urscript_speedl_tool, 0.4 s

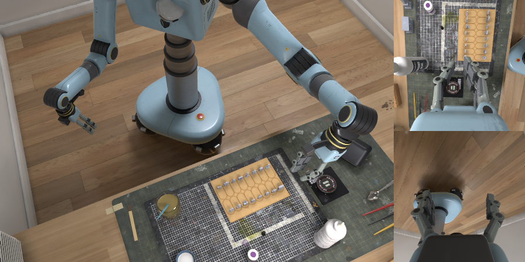R -505 1203 743, 5 99 12, -93 0 37, 104. L 278 882 382, -38 90 -21, -41 4 91, 20. Camera 1788, -1 86 51, 100 2 0

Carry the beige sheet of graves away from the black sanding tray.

speedl(in_tool([-0.003, 0.001, 0.140, 0.00, -0.08, 0.00]), a=5) # right
rq_move(0) # right
speedl(in_tool([-0.042, 0.006, 0.086, 0.00, 0.00, 0.00]), a=5) # left
rq_move(206) # left
